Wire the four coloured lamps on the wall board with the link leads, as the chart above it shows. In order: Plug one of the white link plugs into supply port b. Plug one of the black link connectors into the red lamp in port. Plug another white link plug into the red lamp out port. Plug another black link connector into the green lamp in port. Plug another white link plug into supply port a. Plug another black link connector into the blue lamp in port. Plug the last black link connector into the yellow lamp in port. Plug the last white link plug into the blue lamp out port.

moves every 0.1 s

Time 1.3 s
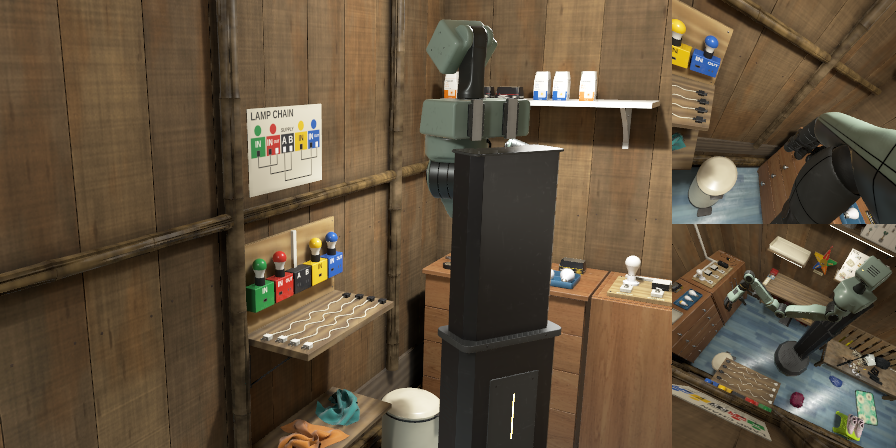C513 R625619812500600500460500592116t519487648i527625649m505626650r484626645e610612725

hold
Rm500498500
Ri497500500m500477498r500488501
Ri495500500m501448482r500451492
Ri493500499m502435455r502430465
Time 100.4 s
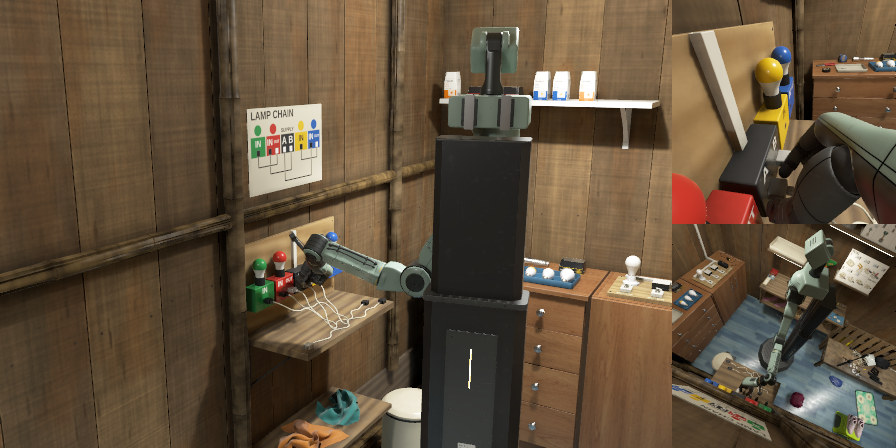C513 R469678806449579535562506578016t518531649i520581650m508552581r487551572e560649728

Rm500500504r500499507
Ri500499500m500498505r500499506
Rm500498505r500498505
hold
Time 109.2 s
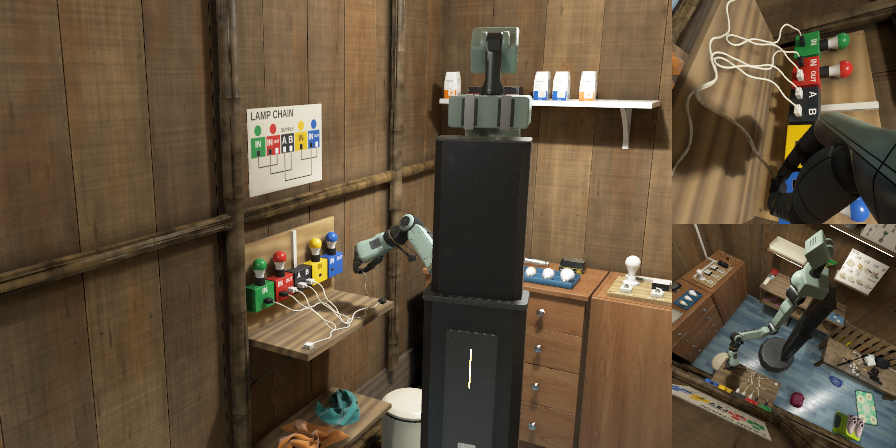C513 R520674836473574561409500460008t520538648i521575650m508554576r487552567e593656741

R491490510499482500500
R488491511500482500500
R487493512500482500500
R486494513499482500500
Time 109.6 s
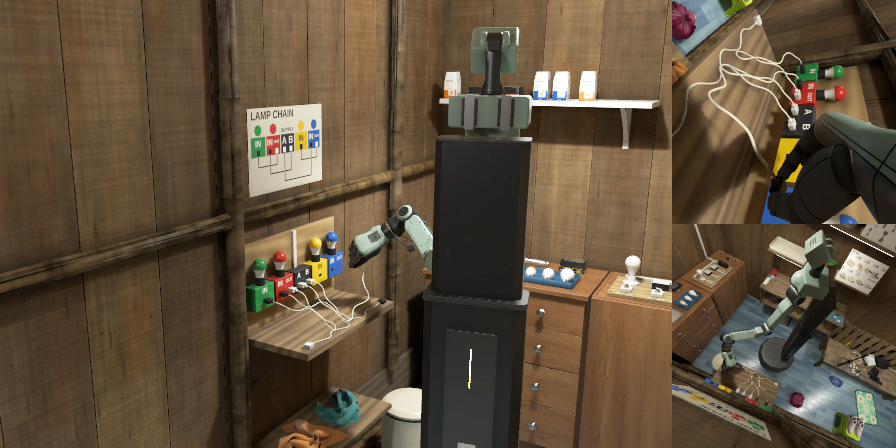C513 R515671840457574552423500436008t520538648i521575650m508554576r487552567e589649756

R485494514499482499500
R485495513500483499500
R486496511500486500500
R487498510500489500500
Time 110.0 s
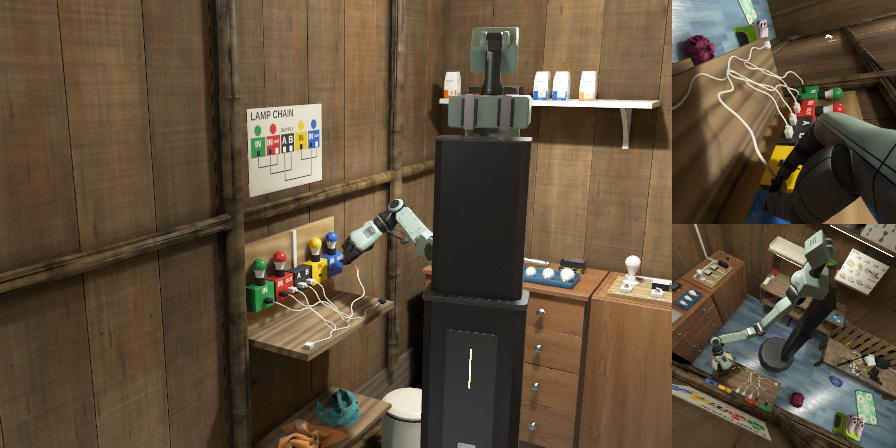C513 R508669845445574539442500419008t520538648i521575650m508554576r487552567e583638771

R488500509500492500500t501511497i502489497
R490502507t501509498i501490498
R493502505t501508498i501492498
Rt501505499i501494498
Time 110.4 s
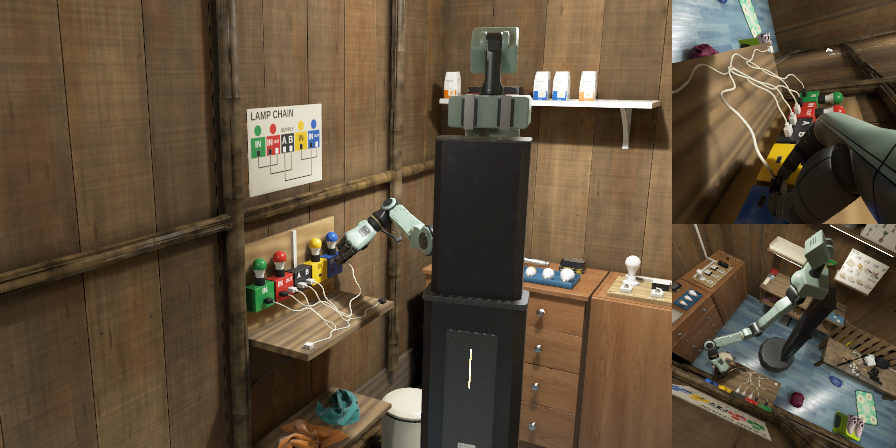C513 R503669849443574535448499415008t520538648i521576650m508554576r487552567e579632777

hold
R500500499m500500501r500499501
hold
hold
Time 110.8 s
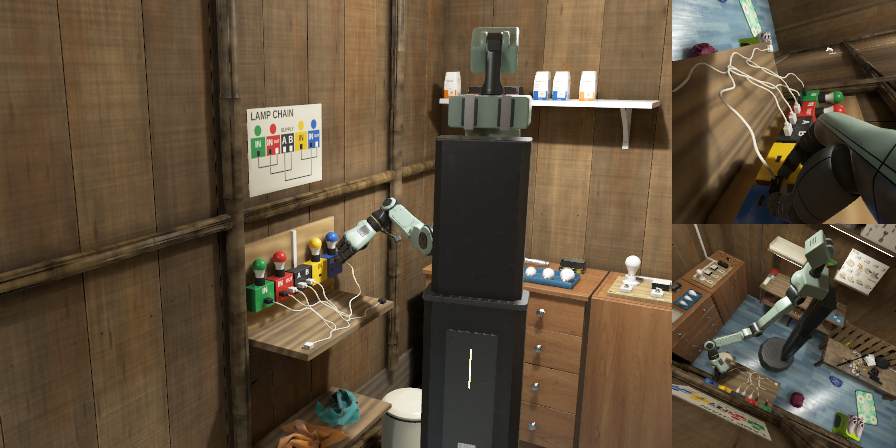C513 R503669849443574535448500415009t520537648i521576650m508554576r487551568e579632777

R500508501500498501500
R501516502501495502500
R501519503502494502500
R500519503502494502500i500495499
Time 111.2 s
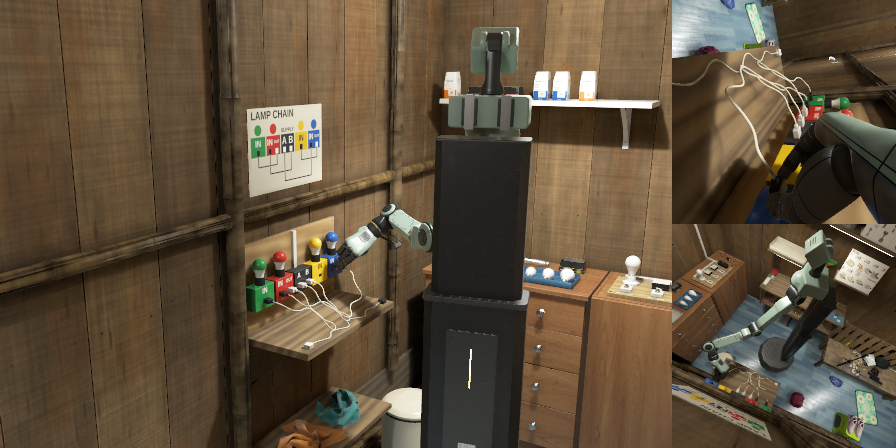C513 R503676849438572532454500411009t520537648i521576650m508554576r487551568e579630779

R499513503501496502500i500494499
R498507502501498501500t500508498i501492498
R498501502t501509498i502490498r500501499
R498500501t500505499i501494499m500500499
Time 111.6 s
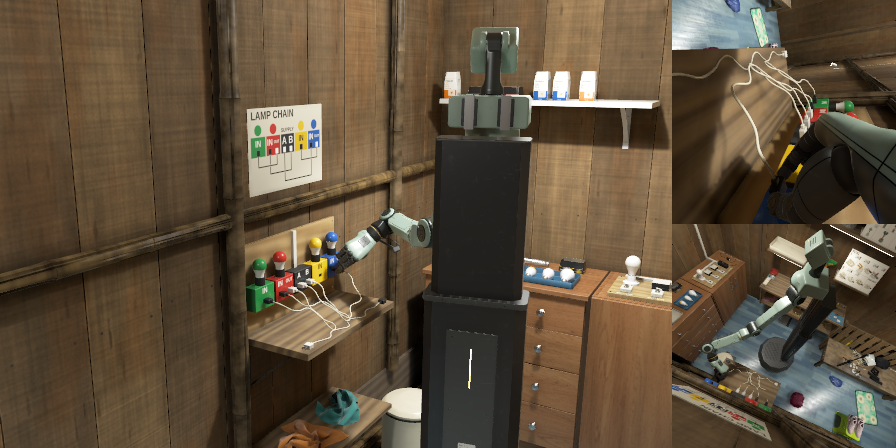C513 R502679850436570531457500410008t520537648i521576650m508554576r487552568e578627782

R498500501
R498500501m500501500
R499500502m500500501r500499501
R500501502
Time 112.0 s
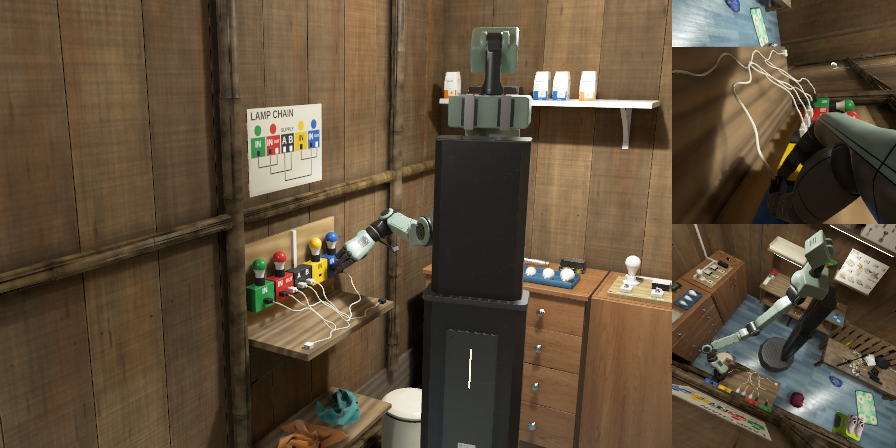C513 R501679851436571531457500410009t520537648i521576650m508554576r487551568e578626783

R500501502
R500500502499501499500
R498499501498504498500
R497498499498506497500
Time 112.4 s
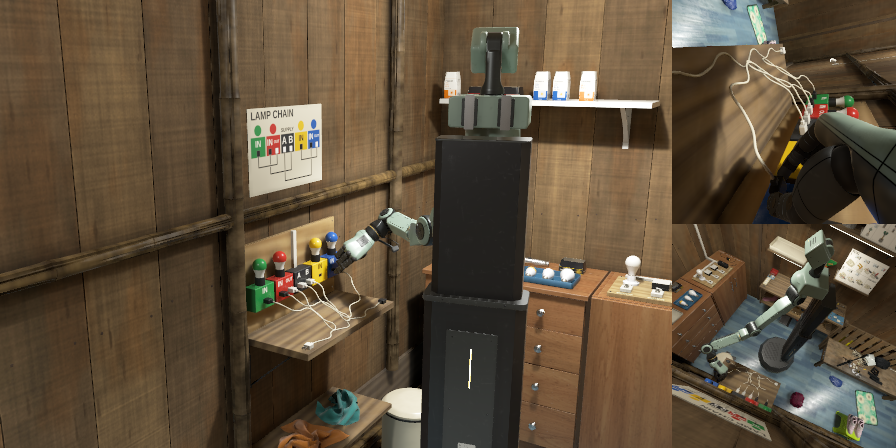C513 R501679851439573532453499412009t519537648i521576650m508554577r487551568e577625783

R496498498498506496500
R496497498499505497500t501507498i501493498
R497498499499503499500t501509498i501491497r500501499
Rt500510497i501490497m500500499
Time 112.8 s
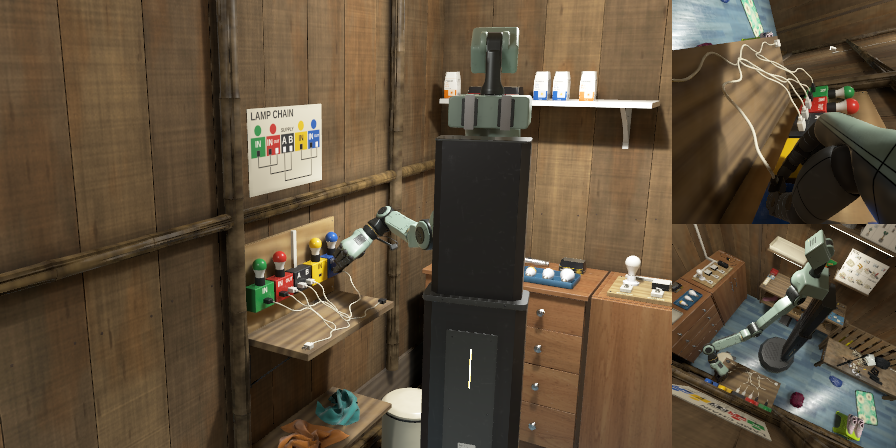C513 R500678851444575534448499415009t521537648i521576650m508554577r487551568e577628780

Rt500509498i501492498
Rt499510497i501490497
Rt500514496i502486496
R498501501501499499500t501521493i504479493m500500501
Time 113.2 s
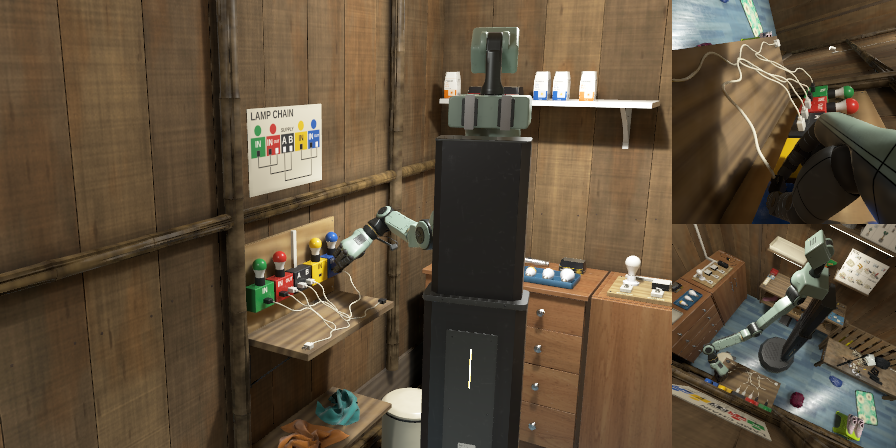C513 R500678851444575534448499415008t521538648i521575650m508554576r487552567e577628780

R496501502502498499500t501522493i504478492
R495500503502497499500t501523493i504477492m500501500
R494500504502497498500
R493501504502497498500i503478492
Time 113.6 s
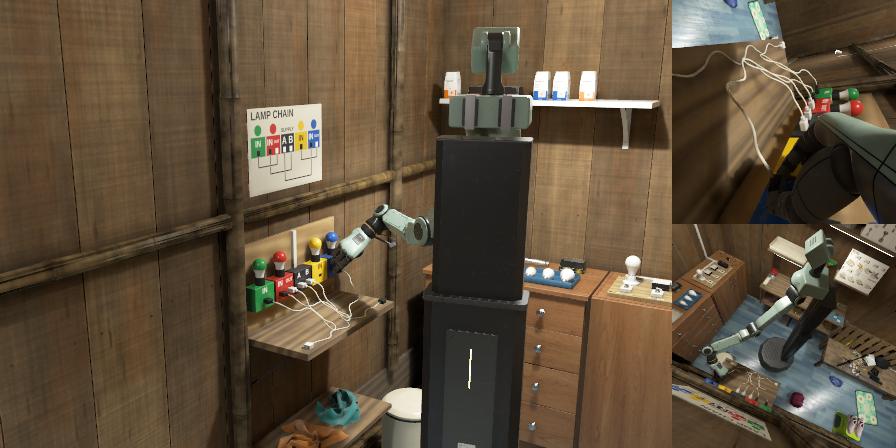C513 R499678852444576534451503413008t522538648i522575650m508554576r487552567e575626782

R492501504503497499500
R491502505503497499500
R491502505
R490502505501499500500
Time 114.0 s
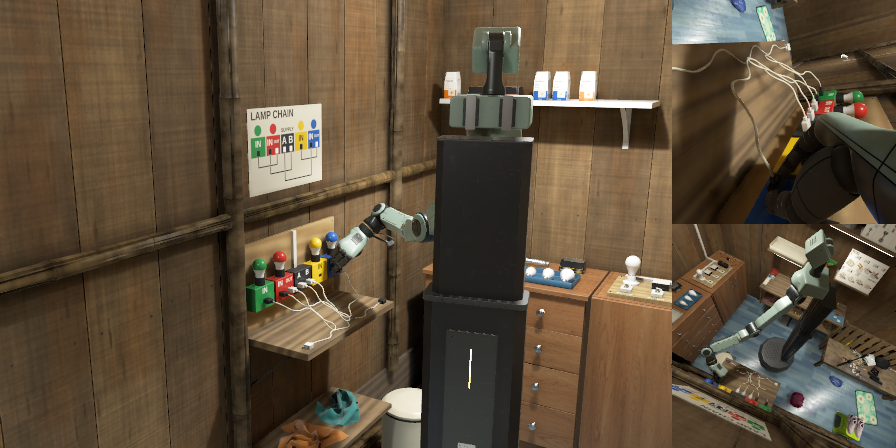C513 R498678852444576534454506411008t523538648i522575650m508554576r487552567e574623784

R492502505
R493502504500501501500
hold
R496502502499502501500
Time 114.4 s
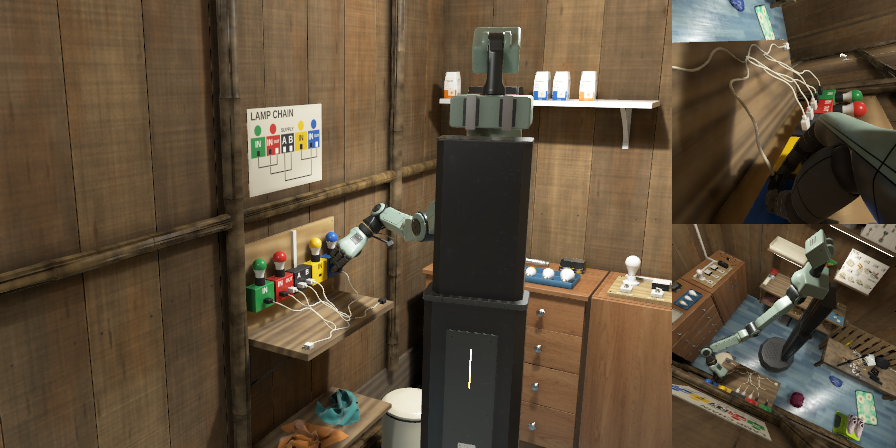C513 R497678852444576534454505412007t523539648i522575650m508554576r487552567e573622784

R499501500498504502500
R501501499498504502500
R502501498498502502500
hold
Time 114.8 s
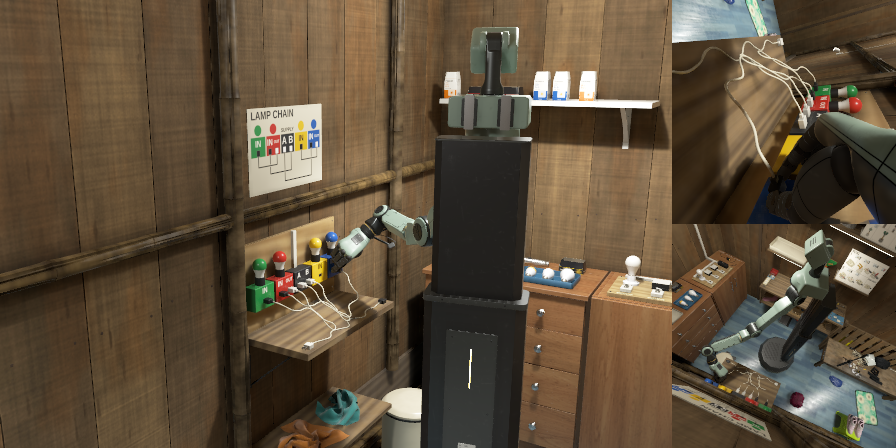C513 R498678852444575534450501414008t521538649i521575650m508554576r487552567e575626782

R501500499t502520493i503481493
Rt502522493i503479493
Rt502523492i503478492
Rt502517494i502483494
Rt501506499i501494499
Rt500499500i501500500
Ri500501500
Rt500499500
R500500499500501500500i500501500
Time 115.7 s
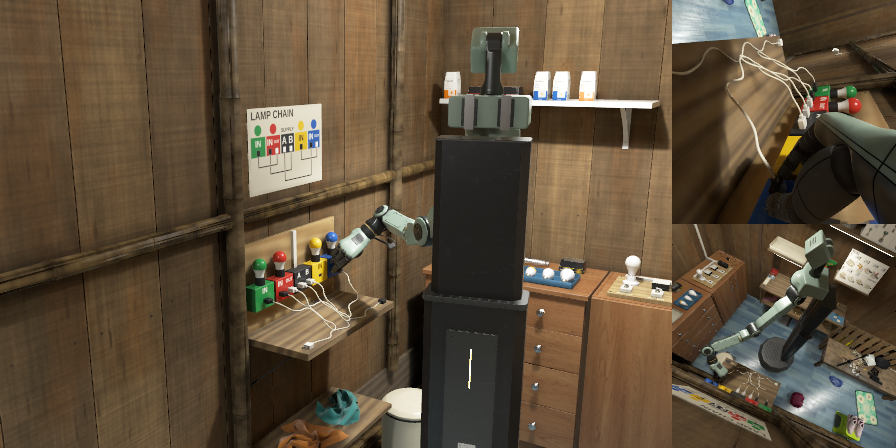C513 R498678852444575534450501414011t520536649i521577650m508554576r487552567e575626782

Rt500498500i500502500
Rt501498500
Ri500501500
Rt500499500m500499504r500498503
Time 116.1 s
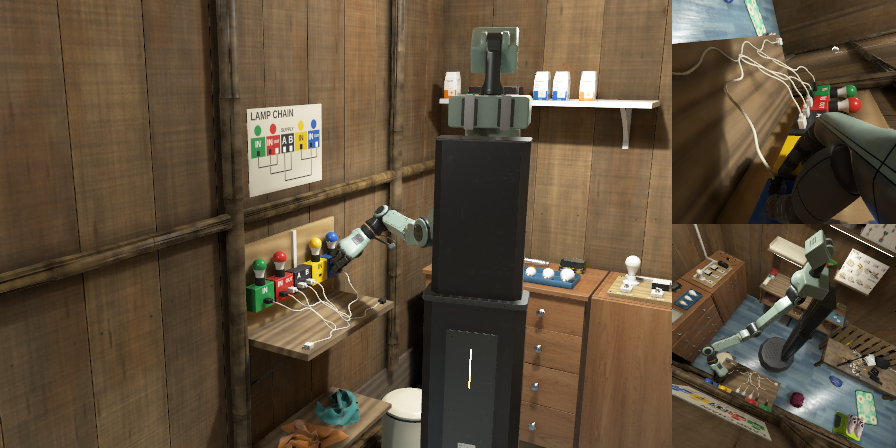C513 R498678852444575534449501414014t521534649i521579650m508554576r487552567e576626781

Rm500498508r500497507
Rt499499500m500498509r500497508
Ri499500500m500498505r500498507
Rm500499504r500500505
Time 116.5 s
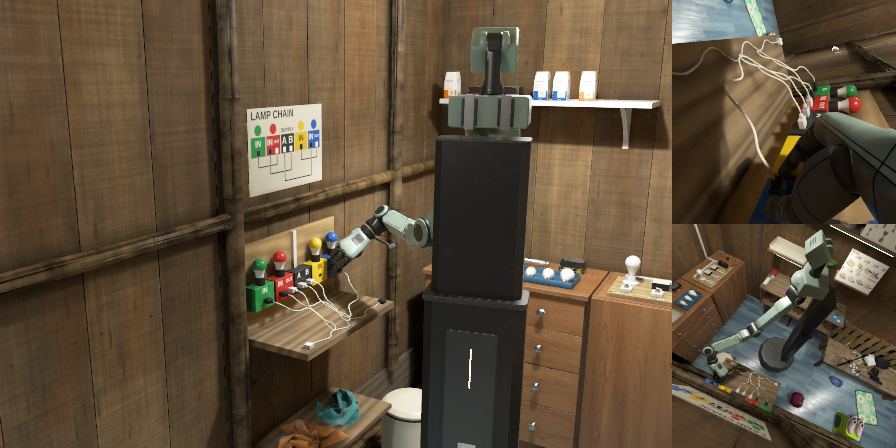C513 R498678852444575534449501414014t520533649i521579650m508552585r487548577e576626781

Ri499501500m500500503r500500504
R501499500
R506494497m499501502
R512489493m499501502
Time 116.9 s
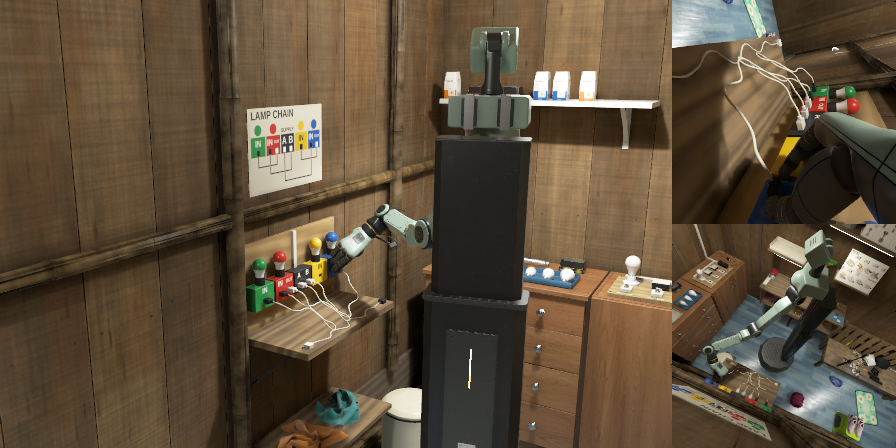C513 R499677851444575534449501414014t520533649i520580650m508552588r487548580e576627781

R516487491500503500500
R518486490500507500500
R519489489500512500500m500500501
R519492489500516501500
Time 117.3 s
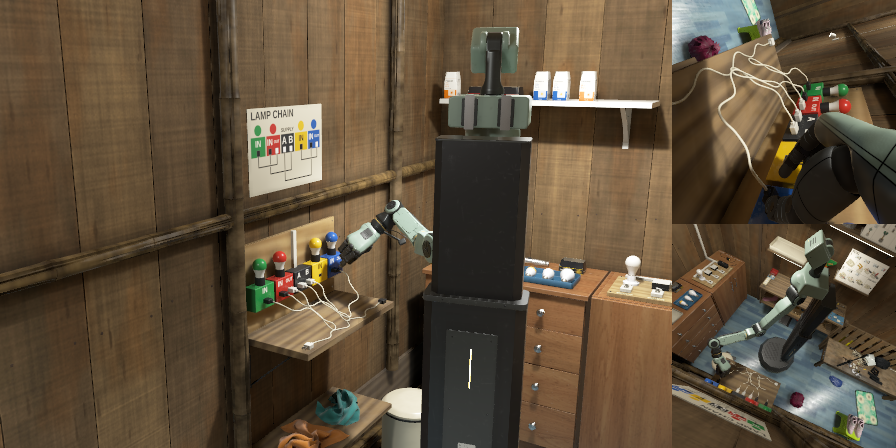C513 R508671847449575542438501422015t520533649i520580650m508552589r487548580e582637772

R518496490500517501500
R518499492500518500500
R518501493500518500500
R517503493500518501500
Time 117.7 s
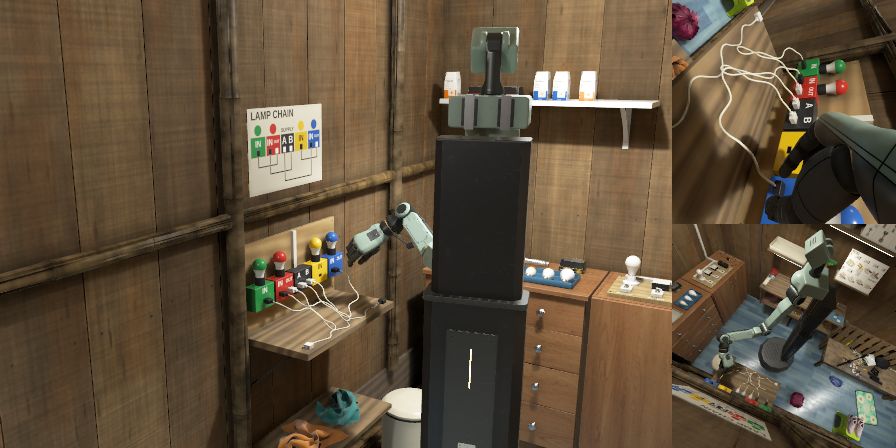C513 R517671844462575554419501442015t520533649i520580650m508552589r487548580e588648758

R517506493500518501500
R517507493501518500500
R517508493501518500500
R516508493500517500500
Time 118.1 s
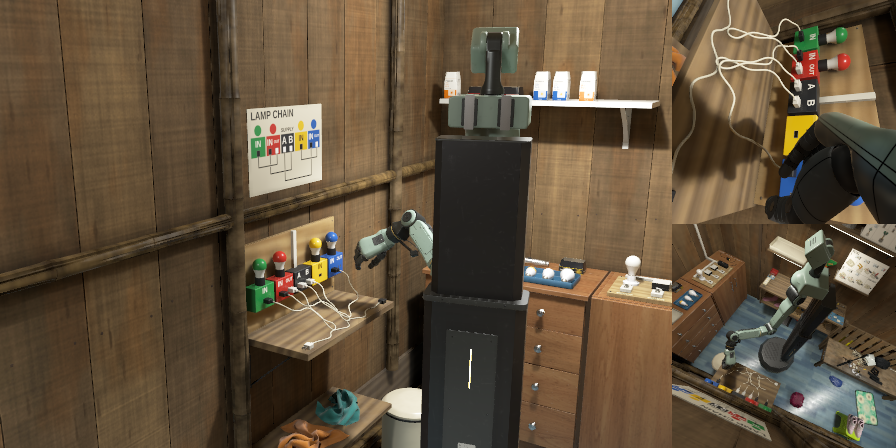C513 R524673841476575562407501463015t520533649i520580650m508552589r487548580e593655745

R516509494500517500500
R517510495501518500500
R516511495501518500500
R515511495501518500500
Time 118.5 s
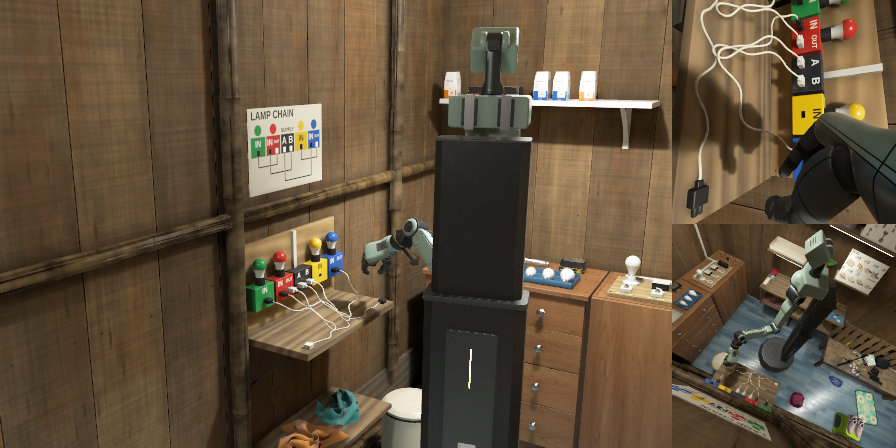C513 R533678839495575566400500492015t520533649i520580650m508552589r487548580e596658733

R513512495500518500500
R512512496500517500500
R510513498501517500500
R509514499501518500500
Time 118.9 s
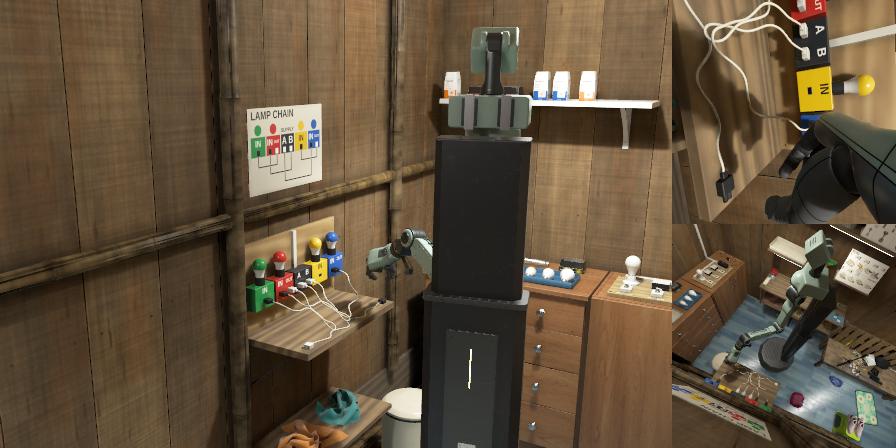C513 R539684838513575565402500520015t520533649i520580650m508552589r487548580e598660725

R505516501501518500500
R501518502501517500500
R499518503500515499500
R497516504500513499500
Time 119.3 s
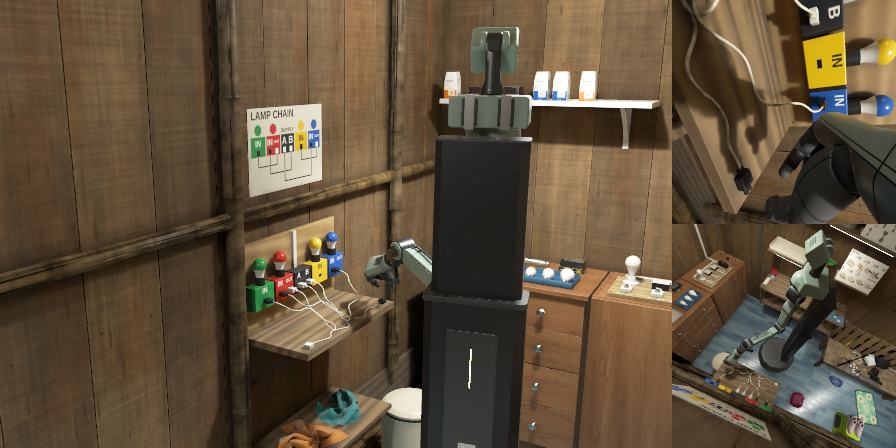C513 R540692839529575560410500543015t520533649i520580650m508552589r487548580e598660723

R497512504501511500500
R498509502500508500500
R499505501500504500500
hold
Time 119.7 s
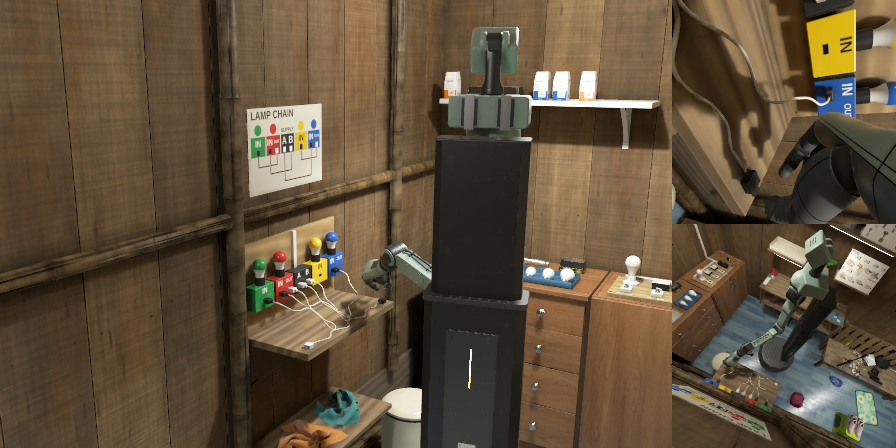C513 R540695840535574557415500552015t520533649i520580650m508552589r487548580e596660724

hold
R499508498
R498517496
R498521495
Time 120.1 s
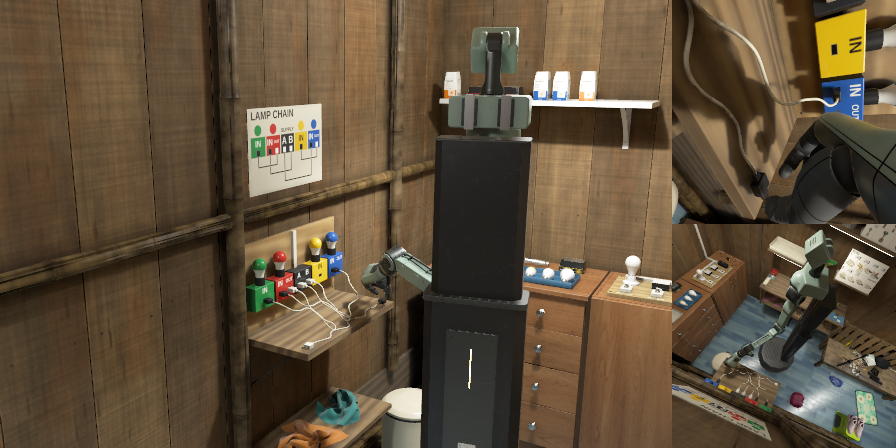C513 R539700839535574557415500552015t520533649i520580650m508552589r487548580e596660723

R499521497
R499515498
R499509499
hold
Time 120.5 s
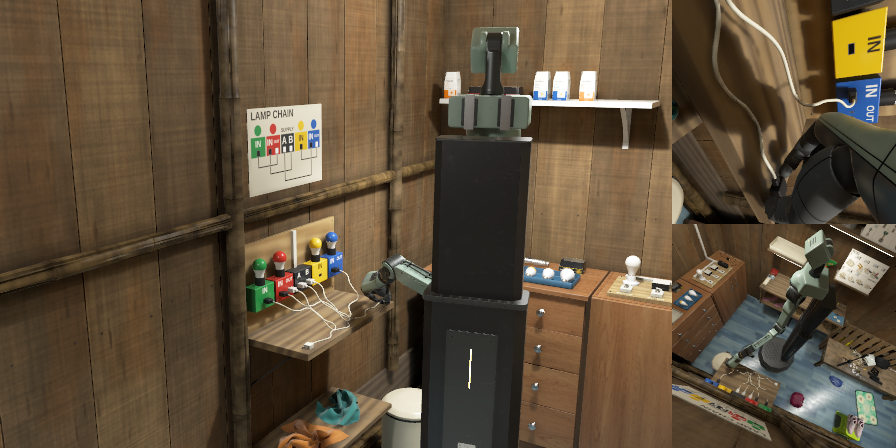C513 R539705838535574557415500552014t520533649i520580650m508552589r487548580e596660722

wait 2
Rt499504500i500496500
Rt500505500i501495500
Rt500505500i501494500
Rt500500499i501494500
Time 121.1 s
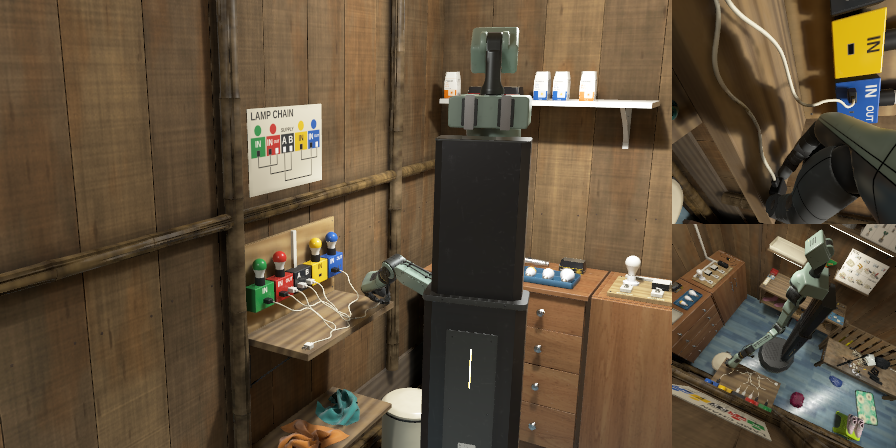C513 R539705838535574557415500552010t520536649i521577651m508552589r487548580e596660722

Rt500502499i500498499
Rt500507498i501493498m500500499r500500499
Rt501514497i502488496m500500496r500500496
Rt501517495i502485495
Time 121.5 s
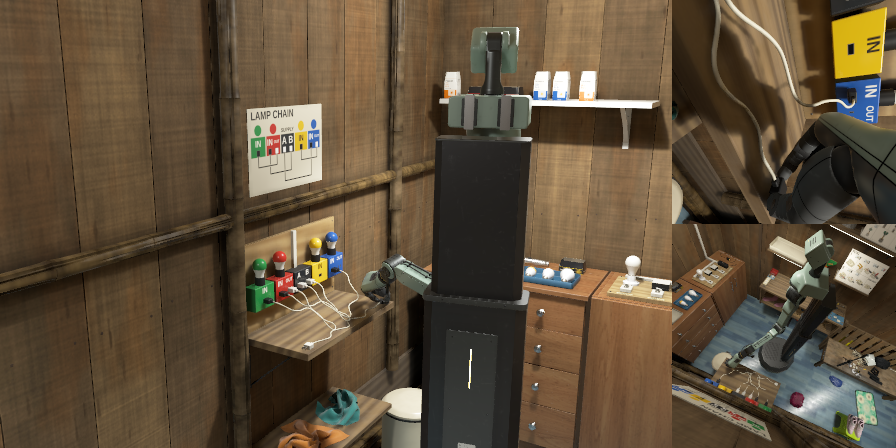C513 R539705838535574557414500552008t520537648i521576650m508552588r487548578e596660722

Rt501515496m500500496r500500496
Rt501510497i502489497m500500496r500500497
Rt501506499i501493499m500500496r500500497
Rm500500496r500500497
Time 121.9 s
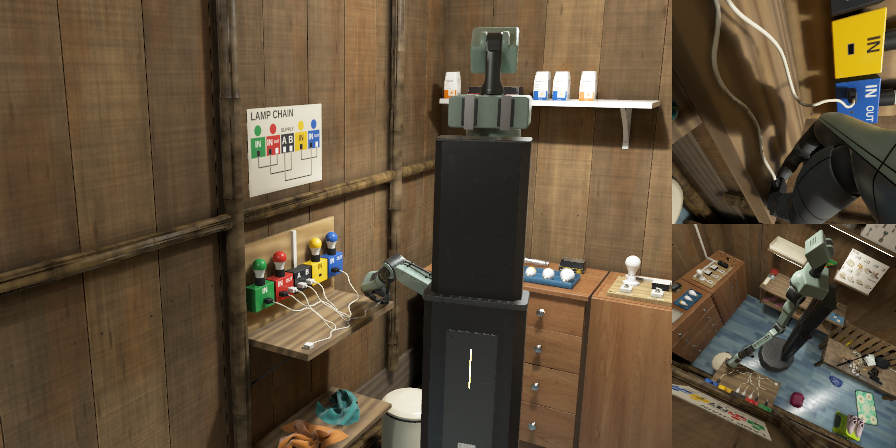C513 R539705838535574557415500552008t519537648i521575650m508553583r487549574e596660722

Rt501507498i501492498m500500496r500501497
R500496501500499500500t501511497i501490497m500500496r500501497
R500487501t501507498i501493498m500500497r500501497
R500478499500497500500i501494498m500501497r500501498
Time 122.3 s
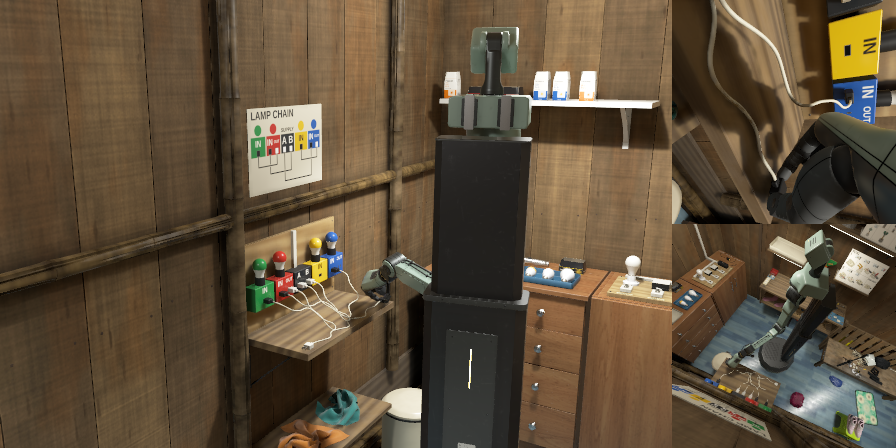C513 R539703838534574558414500551008t519537648i521575650m508553578r487550570e596660722

R500473497500492500500r500502499
R500471495500487500500t501508498i501493498r500502499
R499469495500484500500t501509498i501491498
R499468494500482500500t501511497i501489497
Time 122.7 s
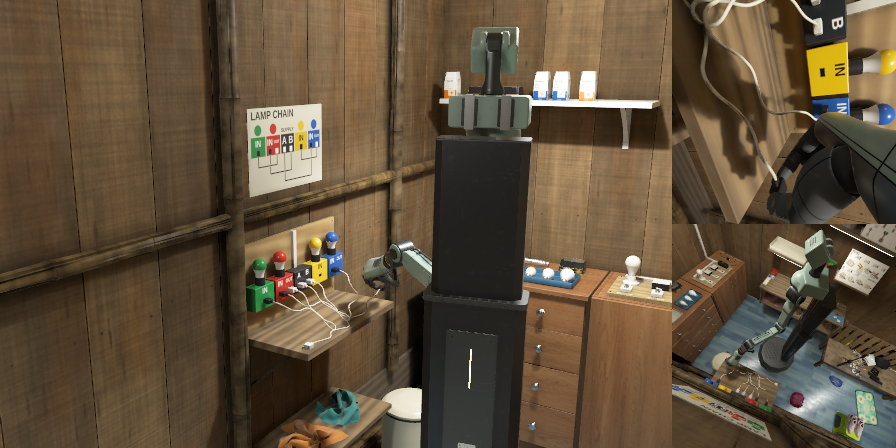C513 R538690836523574563406500535009t520537648i521575650m508554576r487552568e598661721

R499468494500481500500t501512497i502488496
R499468495500481500500t501514497i502486496
R498469495499481500500t502515496i503485495
R496471495499482500500i502485496r500500499
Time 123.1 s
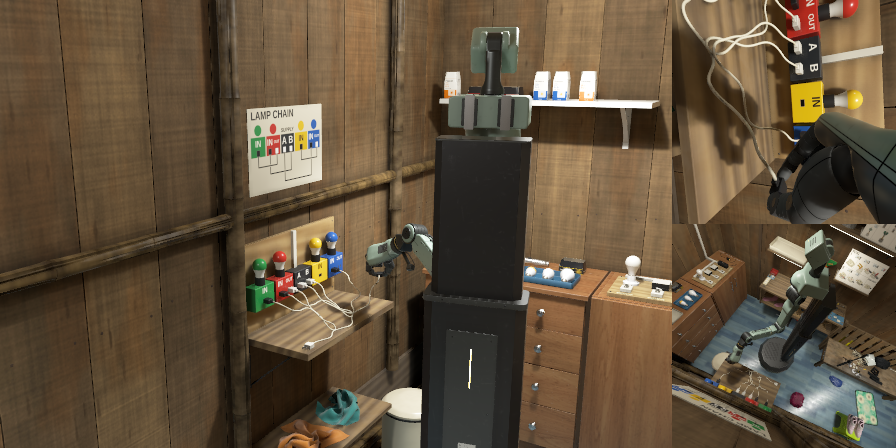C513 R536676834504574567400500507008t520537649i521575650m508554576r487552568e599660724

R493474496500482500500
R490479496500481500500
R487483496499481500500
R485487496499481500500
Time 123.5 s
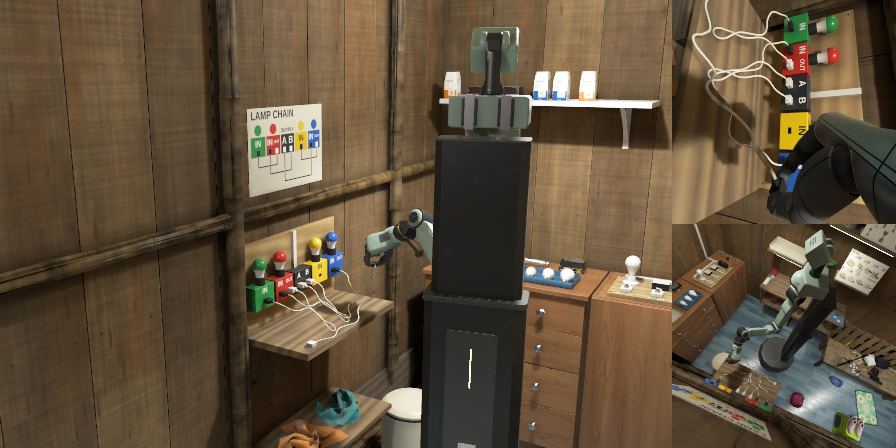C513 R531666831485574566402500479008t520538649i521575650m508554576r487552567e597659732

R482491497499481500500
R478494497499482500500
R475498497499482500500
R472502497500481500500
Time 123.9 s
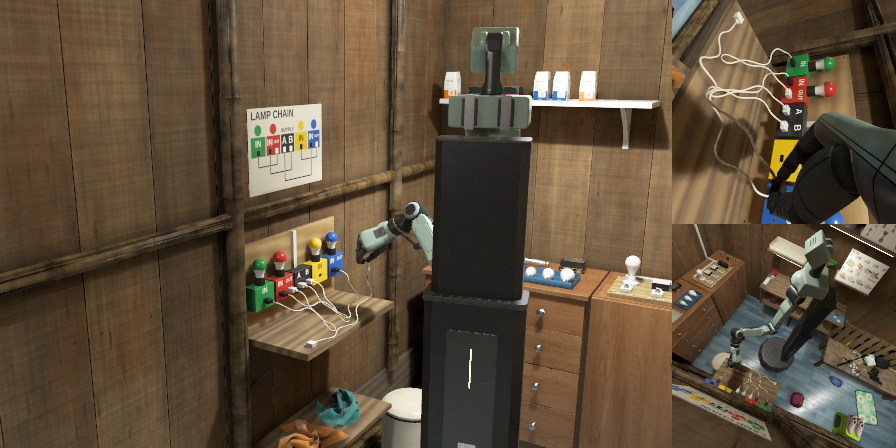C513 R521664829468574559412500452008t520538649i521575650m508554576r487552567e593656742

R471504497500481500500
R470504497499481500500
R470505498499481500500
R471505500500482500500
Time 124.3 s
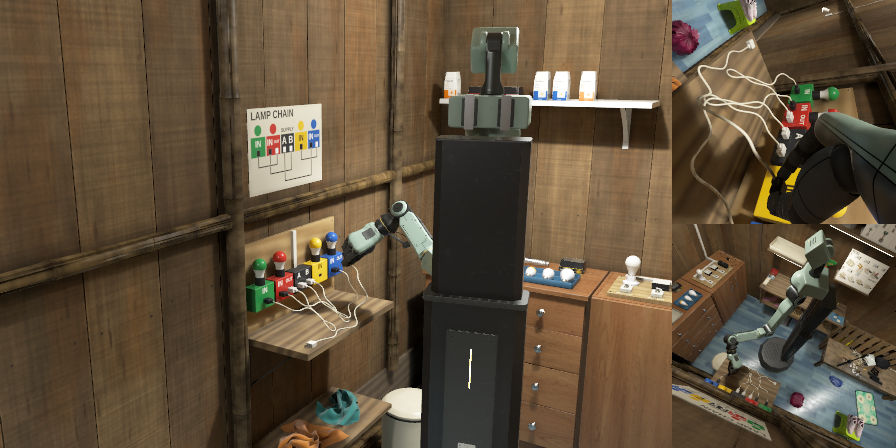C513 R507666828452574547430500429008t520538649i521575650m508554576r487552567e586651752

R473504502500483500500
R476504504500486500500
R479504507500489500500
R483504508500493500500
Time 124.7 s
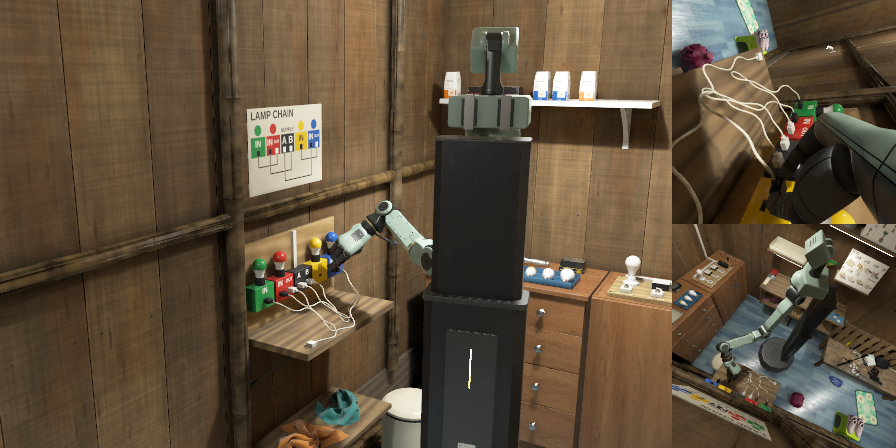C513 R496668829443574536447500415008t520538649i521575650m508554576r487552567e579643762

R488504507
R493503504t501512497i502487496m500501499
Rt501511497i502489496
R500499500t501509498i501490497
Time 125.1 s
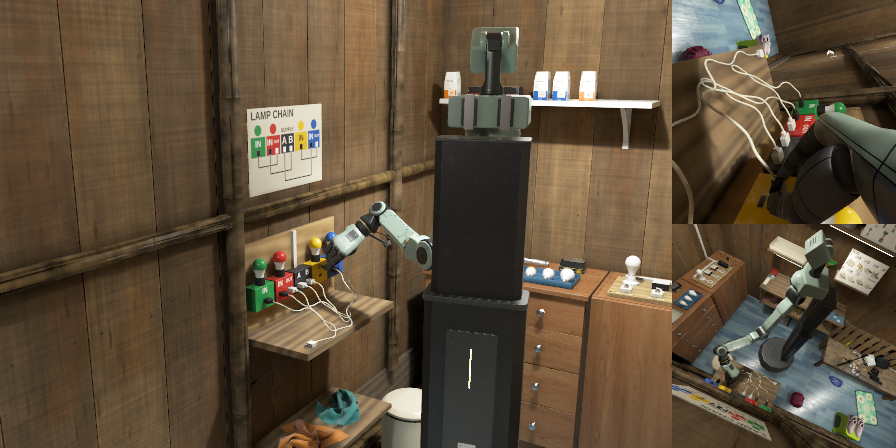C513 R492669831443574534449500414009t520537649i521575650m508554575r487552567e576641765

Rt501506498i501493498
Rm500499501
R500504501500499501500r500500501
R501512501501497502500
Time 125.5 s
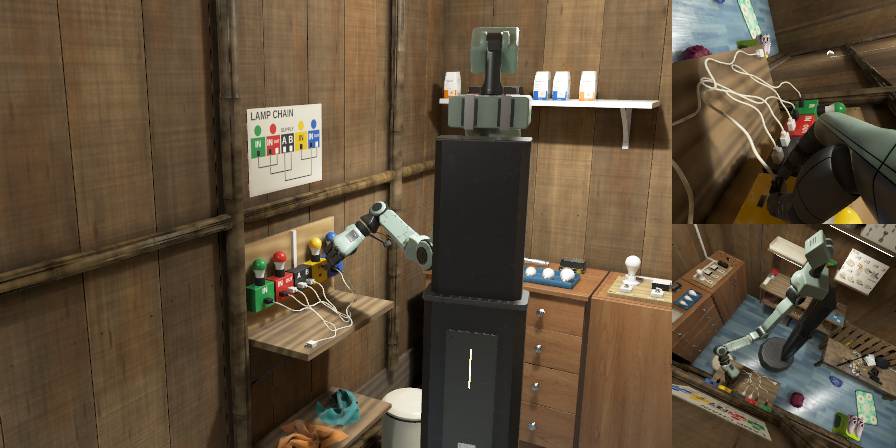C513 R492670831442574534449500414009t520537648i521575650m508554576r487552567e577641765

R501518502502496503500
R501521502502495504500
R500517503502496503500
R498510503501497502500
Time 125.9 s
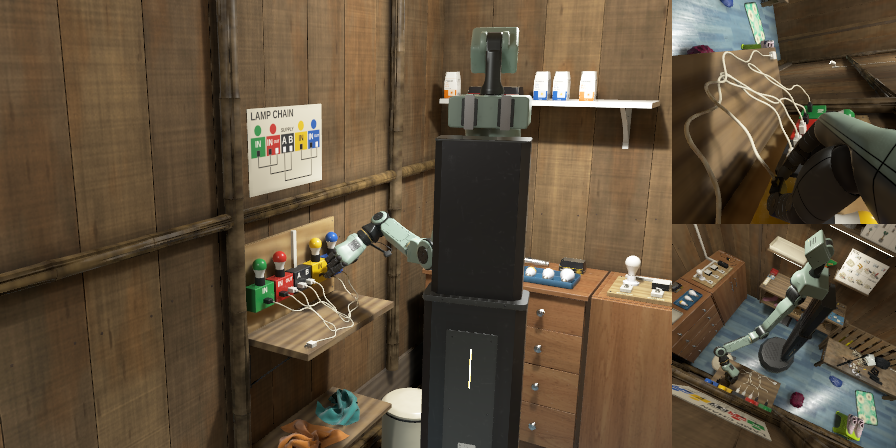C513 R492678832436570532455500411009t520537648i521575650m508553576r487552568e577640766

R497504502
R498501501
R498500501
R498500501
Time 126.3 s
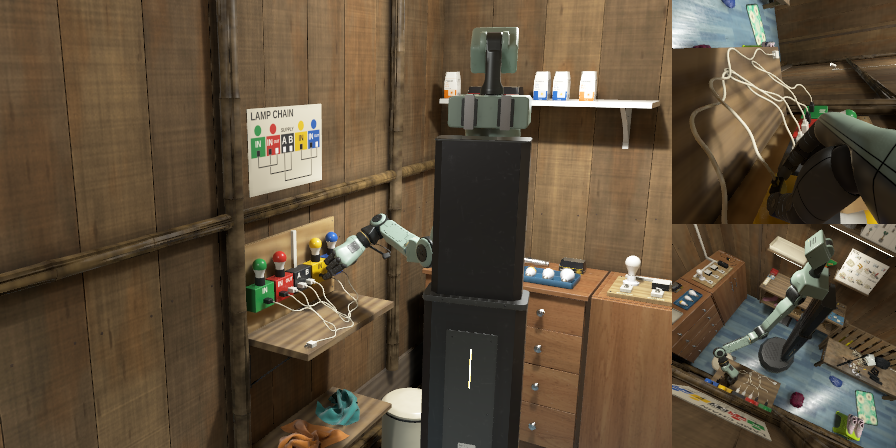C513 R491679833435569531456500410009t520537648i521575650m508553576r487552568e577639767

R499500501
R500500502
R500500502
R500501502500501500500
